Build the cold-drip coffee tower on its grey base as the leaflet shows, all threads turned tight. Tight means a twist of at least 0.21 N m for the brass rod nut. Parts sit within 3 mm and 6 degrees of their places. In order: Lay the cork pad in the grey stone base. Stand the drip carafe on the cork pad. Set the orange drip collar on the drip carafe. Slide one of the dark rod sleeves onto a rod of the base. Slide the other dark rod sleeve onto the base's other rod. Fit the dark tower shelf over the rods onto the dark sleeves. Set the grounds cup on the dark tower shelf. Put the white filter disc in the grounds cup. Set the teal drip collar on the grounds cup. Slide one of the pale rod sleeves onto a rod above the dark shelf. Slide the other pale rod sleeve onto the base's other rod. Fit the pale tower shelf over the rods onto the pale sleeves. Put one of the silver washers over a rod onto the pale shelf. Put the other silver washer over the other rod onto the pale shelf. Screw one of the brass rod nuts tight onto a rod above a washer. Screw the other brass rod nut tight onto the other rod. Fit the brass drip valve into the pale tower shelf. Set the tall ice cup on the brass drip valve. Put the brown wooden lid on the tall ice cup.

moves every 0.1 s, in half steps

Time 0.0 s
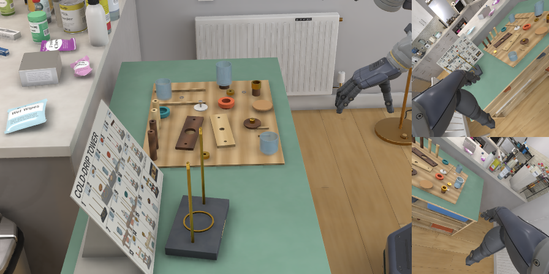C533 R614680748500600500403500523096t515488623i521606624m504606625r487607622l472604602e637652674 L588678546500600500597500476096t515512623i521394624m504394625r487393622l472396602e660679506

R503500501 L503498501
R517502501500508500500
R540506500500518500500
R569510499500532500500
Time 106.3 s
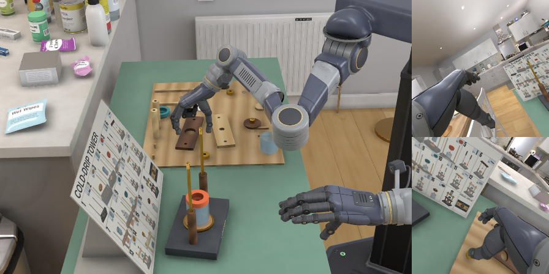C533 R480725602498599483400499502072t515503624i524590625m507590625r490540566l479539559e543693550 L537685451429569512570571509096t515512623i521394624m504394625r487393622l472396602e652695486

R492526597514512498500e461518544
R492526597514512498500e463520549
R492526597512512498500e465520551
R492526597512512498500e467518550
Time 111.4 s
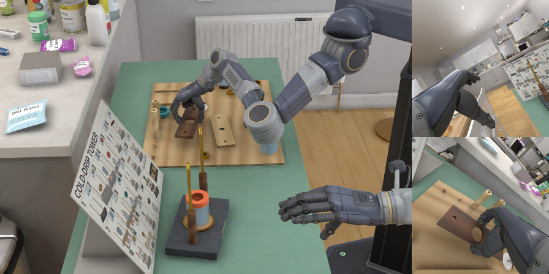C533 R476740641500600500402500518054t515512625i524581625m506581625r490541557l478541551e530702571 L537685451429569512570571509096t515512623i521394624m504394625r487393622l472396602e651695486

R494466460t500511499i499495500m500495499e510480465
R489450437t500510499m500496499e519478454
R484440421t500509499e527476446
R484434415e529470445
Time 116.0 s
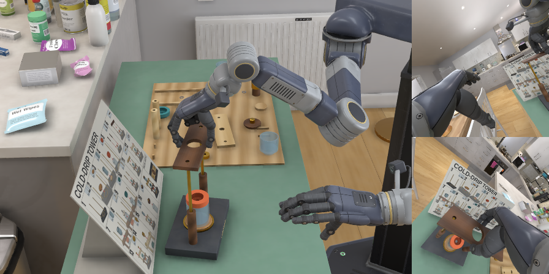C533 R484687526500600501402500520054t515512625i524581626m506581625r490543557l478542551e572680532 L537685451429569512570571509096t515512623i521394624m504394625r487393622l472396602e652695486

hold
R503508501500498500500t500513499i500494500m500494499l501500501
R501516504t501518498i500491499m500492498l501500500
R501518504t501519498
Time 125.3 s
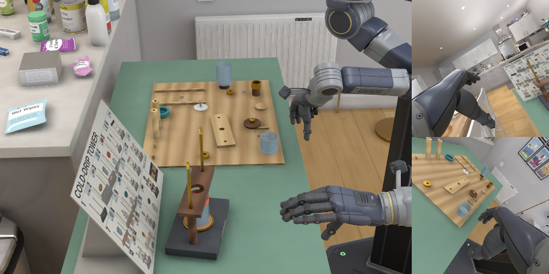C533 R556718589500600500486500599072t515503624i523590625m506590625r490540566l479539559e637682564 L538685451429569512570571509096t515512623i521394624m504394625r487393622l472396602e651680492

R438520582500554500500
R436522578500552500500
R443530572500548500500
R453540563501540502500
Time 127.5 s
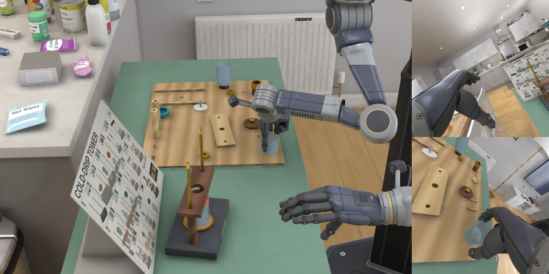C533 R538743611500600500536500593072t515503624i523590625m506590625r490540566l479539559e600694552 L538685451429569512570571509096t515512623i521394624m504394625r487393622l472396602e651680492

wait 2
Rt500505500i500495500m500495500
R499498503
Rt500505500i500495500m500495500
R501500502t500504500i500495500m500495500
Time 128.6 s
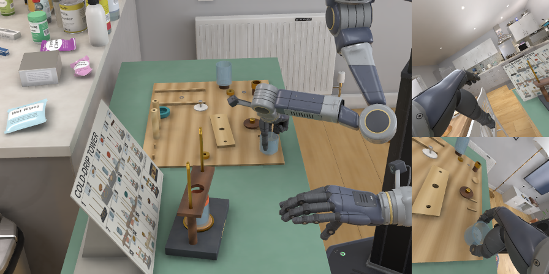C533 R538743611500600500536500593054t515510624i523579625m506579625r490540566l479539559e599695552 L538685451429569512570571509096t515512623i521394624m504394625r487393622l472396602e651680492

Rt500510500i500498500m500498500r500501498l500501498
Rt501516499i500497500m500497499r500500497l501500497
Ri500495500m500495499r500500497l501500497
Rt501514498i499492499m500493498r500500497l501501498
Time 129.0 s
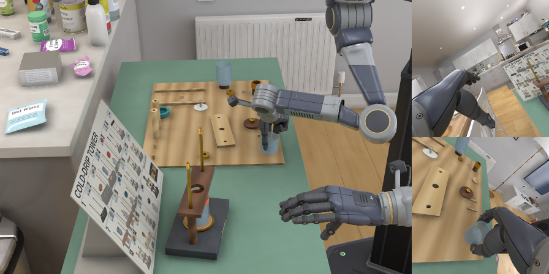C533 R538743611500600500536500593052t515513625i524580626m506580625r490540563l479539556e599695552 L538685451429569512570571509096t515512623i521394624m504394625r487393622l472396602e651680492

Rm500492498r500500497l501500498
Rr500500497l500500498
Rm500493499r500500497l500500498
hold
Rr500501497l500501498
hold
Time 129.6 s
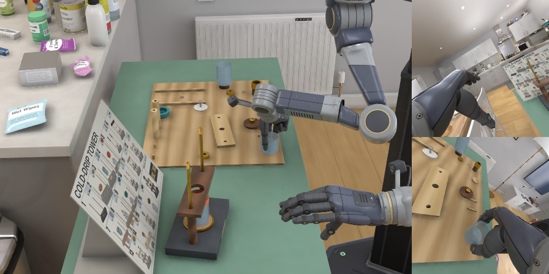C533 R538743611500600500536500593052t515513624i523579625m506579625r490541558l479540553e599695552 L538685451429569512570571509096t515512623i521394624m504394625r487393622l472396602e651680492

hold
Rr500501499l500501499
hold
R501498502
R501494502r499501499
R503484501
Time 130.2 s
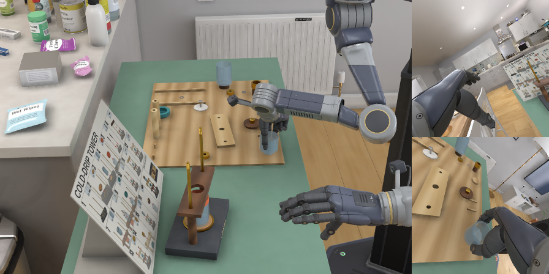C533 R538742611500600500536500593052t515513624i523579625m506579625r490542557l478542551e599695552 L538685451429569512570571509096t515512623i521394624m504394625r487393622l472396602e652680492

R503468501
R503456501
R501450502
R501460502
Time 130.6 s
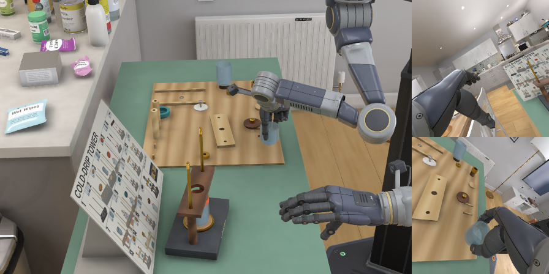C533 R538733611500600500536500593052t515513624i523579625m506579625r490542556l478542551e598693550 L538685451429569512570571509096t515512623i521394624m504394625r487393622l472396602e652680492

hold
R503496501
hold
hold
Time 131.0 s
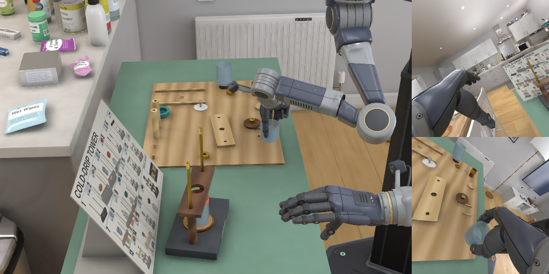C533 R538732611500600500536500593052t515513624i523579625m506579625r490542556l478542551e598693550 L538685451429569512570571509096t515512623i521394624m504394625r487393622l472396602e652680492

R498496492500484500500
R494492481500468500500t501512499i500494499m500494499r500501499l500500499
R492488469500452500500t501511499
R490486461500440500500i500495499m500495499
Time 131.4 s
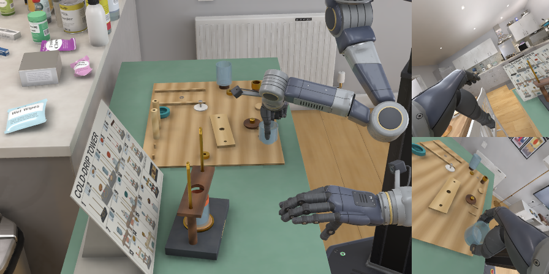C533 R536730605500600500508500600052t515512624i524579625m506579625r490543556l478542551e605693552 L538685451429569512570571509096t515512623i521394624m504394625r487393622l472396602e652680492

R489486457498434501500t501510499
R489486457498432501500i499495500
R489484457500432500500
R489484457500434500500t500510499
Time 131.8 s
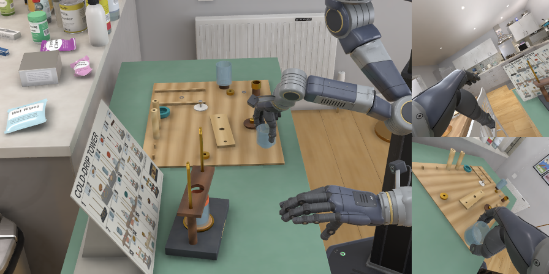C533 R533727596500600500458500591052t516512624i524579625m506579625r490543556l478542551e620694561 L538685451429569512570571509096t515512623i521394624m504394625r487393622l472396602e651680492

R489486457500434500500
R489486459500432500500
R489484459500432500500
R487484458498434501500
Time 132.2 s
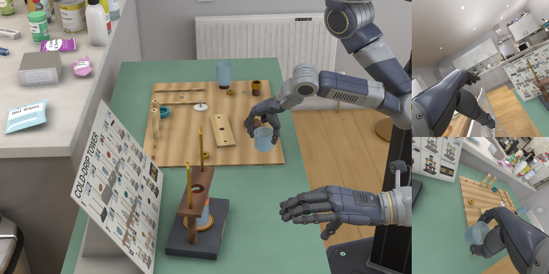C533 R531724586500600500418500558052t515512624i524579626m506579625r490543556l478542551e627696570 L538685451429569512570571509096t515512623i521394624m504394625r487393622l472396602e651680492

R486484456498436501500
R486482450500442500500
R481478433500464500500
R476472415500486500500
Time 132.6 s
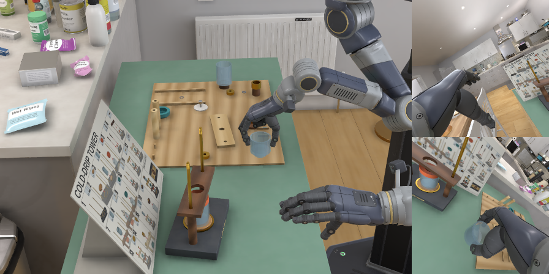C533 R527719572500600500404500527052t515512624i524579626m506579625r490543556l478542551e624701574 L538685451429569512570571508096t515512623i521394624m504394625r487393622l472396602e651680492

R475468405498494501500
R474468403498496501500
R472466404498496501500
R473466406
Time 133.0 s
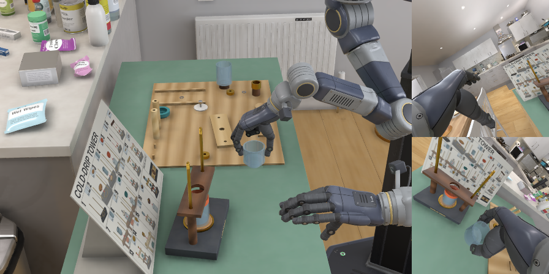C533 R520712551500600500403500523052t515512624i524579626m506579625r490543556l478542551e615697561 L538685451429569512570571509096t515512623i521394624m504394625r487393622l472396602e651680492

R473466406499496503500
R472466404
R465468408500496500500e464452444
R455474418498494501500e456452447
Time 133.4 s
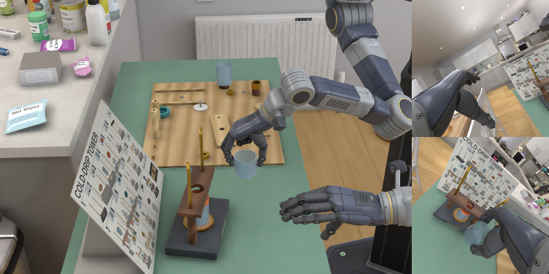C533 R513705530500600501402500521052t515512624i524579626m506579625r490543556l478542551e608687548 L538685451429569512570571509096t515512623i521394624m504394625r487393622l472396602e652680492

R442484441e447462458
R429494468498498501500
R422502493
R423510509
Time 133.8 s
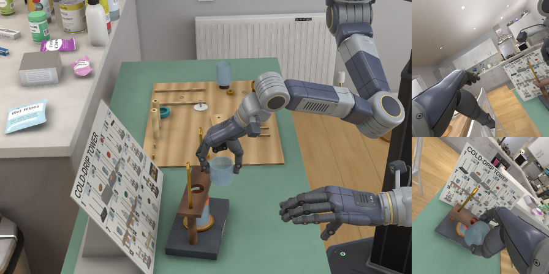C533 R497705523500600500402500519052t515512624i524579626m506579625r490543556l478542551e595681541 L538685451429569512570571509096t515512623i521394624m504394625r487393622l472396602e652680492

R429512516
R438512517
R454512512
R471512509
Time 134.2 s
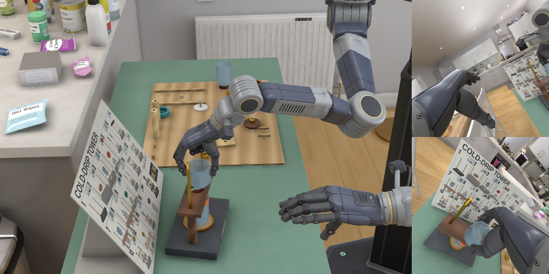C533 R485708526500600500402500519052t515512624i524579626m506579625r490543556l478542551e584679540 L537685451429569512570571509096t515512623i521394624m504394625r487393622l472396602e652680492

R487508506
R499502503
hold
hold
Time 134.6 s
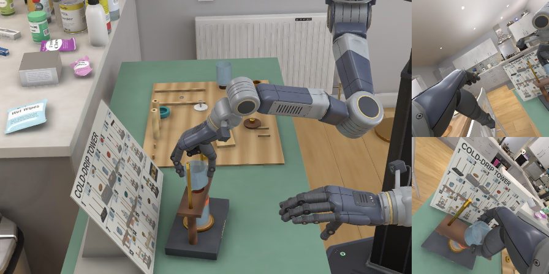C533 R484708526500600500402500519052t515512624i524579626m506579625r490543556l478542551e583680540 L538685451429569512570571509096t515512623i521394624m504394625r487393622l472396602e652680492

hold
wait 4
R501502502e501496497
R501508504
R503510501
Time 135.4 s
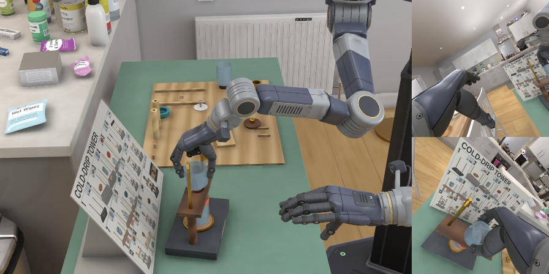C533 R483709526500600500402500519052t515512624i524579626m506579625r490543556l478542551e583680540 L538685451429569512570571509096t515512623i521394624m504394625r487393622l472396602e652680492

R503510501
R503510501
R501514504
R501514502
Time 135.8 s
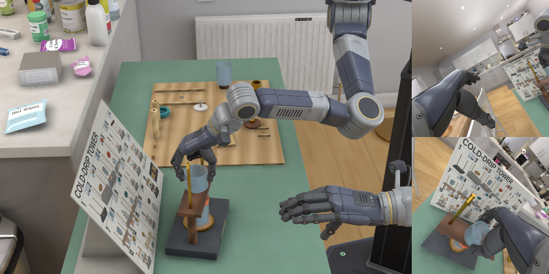C533 R484712526500600500402500519052t515512624i524579626m506579625r490543556l478542551e583681540 L538685451429569512570571509096t515512623i521394624m504394625r487393622l472396602e652680492

R501512502
hold
hold
hold
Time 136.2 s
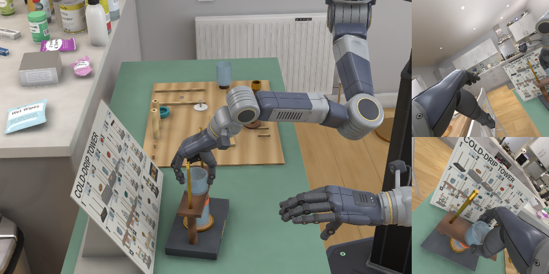C533 R483714526500600500402500519054t515511624i524580626m506580626r490543556l478542551e583682541 L538685451429569512570571509096t515512623i521394624m504394625r487393622l472396602e652680492

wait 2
Rt500505500i500497500m500498500
Rt500501500i500500501m500499500
Rt500498500i500502500m500502500
R503500501t500497500i500503500m500503500
Rt500496500i500504500m500504500
Rt500494500i500507500m500507500r500499502l500499501
Rt500496500r500496503l501498505
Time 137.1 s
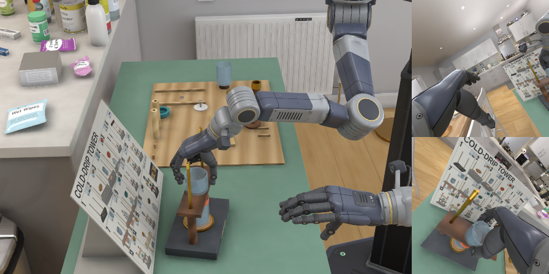C533 R484714526500600500402500519065t515506624i524586626m506586626r490542557l478541551e584682541 L538685451429569512570571509096t515512623i521394624m504394625r487393622l472396602e652680492

Rr500499505l501499504
Rr500499504l501498504
Rr500501505l500499504
R501488502l500499504
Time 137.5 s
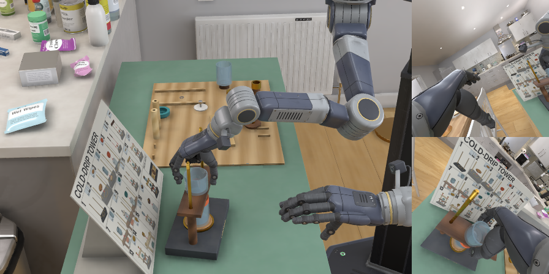C533 R484714526500600500402500519068t515505624i524588626m506588625r490541563l478539557e584682541 L538685451429569512570571509096t515512623i521394624m504394625r487393622l472396602e652680492

R501474502r500501503l500501503
R503460501r500500502l501500502
R505452503
R519458500r500499501
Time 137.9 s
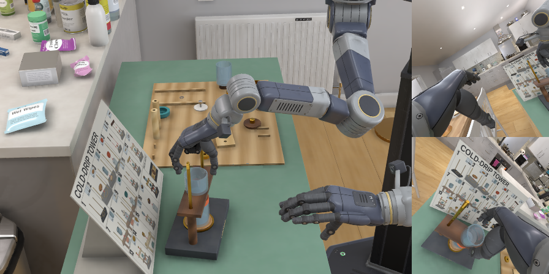C533 R484705526500600500402500519068t515505624i524588626m506588625r490541565l479539560e583679539 L538685451429569512570571509096t515512623i521394624m504394625r487393622l472396602e652680492

R544470493r500499501e532490494
R567480487e552500500
R581486485e561508506
R574488488
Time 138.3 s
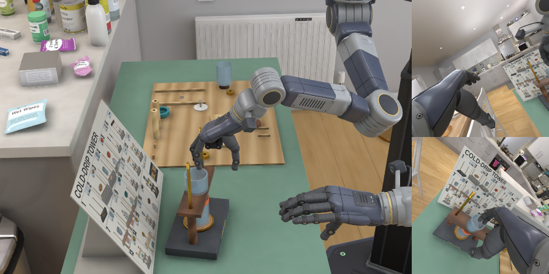C533 R499702523500600500402500519068t515505624i524588626m506588625r490540566l479539560e593679539 L538685451429569513570571509096t515512623i521394624m504394625r487393622l472396602e652680492

R554492492
R530496497
R513498500
hold
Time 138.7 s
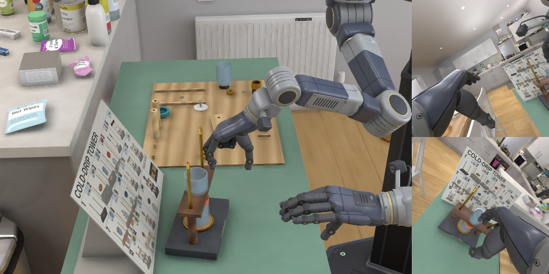C533 R505701522500600500402500519068t515505624i524588626m506588625r490540566l479539560e599680541 L538685451429569512570571509096t515512623i521394624m504394625r487393622l472396602e652680492

hold
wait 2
Ri500501500m500499500
Rt500496500i498506500m499487496
Rt500490500i495512499m499466480
